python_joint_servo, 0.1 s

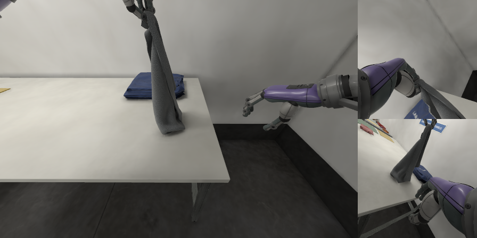R joints 125 85 -77 125 97 -50 0, 481 -234 938, 16 15 -98, 75 63 22, 50, tips 15 14 124, 21 79 126, 4 79 126, -12 80 122. L joints 150 45 -83 91 88 -45 21, 647 87 1169, 46 -32 -83, -68 47 -56, 0, tips 15 -44 121, 21 -57 125, 4 -57 125, -13 -53 122. Torso joints 277. Base. Head 0 40. Camera 209 0 1168, 76 0 -64, 0 -100 0
right.servo_j([2.187, 1.485, -1.349, 2.179, 1.696, -0.880, 0.006])
right.gripper.move(0.050)
right.move_thumb(0.015, 0.014, 0.124)
right.move_index(0.021, 0.079, 0.126)
right.move_middle(0.004, 0.079, 0.126)
right.move_ring(-0.012, 0.080, 0.122)
left.servo_j([2.622, 0.791, -1.450, 1.584, 1.529, -0.788, 0.362])
left.gripper.move(0.000)
left.move_thumb(0.015, -0.044, 0.121)
left.move_index(0.021, -0.057, 0.125)
left.move_middle(0.004, -0.057, 0.125)
left.move_ring(-0.013, -0.053, 0.122)
torso.move(0.277)
base.move(0.000, 0.000, 0.000)
head.move(0.000, 0.701)

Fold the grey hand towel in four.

right.servo_j([2.183, 1.500, -1.347, 2.189, 1.708, -0.859, -0.014])
right.gripper.move(0.051)
right.move_thumb(0.015, 0.015, 0.124)
right.move_index(0.021, 0.080, 0.126)
right.move_middle(0.004, 0.080, 0.126)
left.servo_j([2.632, 0.808, -1.420, 1.607, 1.510, -0.763, 0.383])
left.move_thumb(0.017, -0.055, 0.116)
left.move_index(0.020, -0.047, 0.121)
left.move_middle(0.004, -0.054, 0.122)
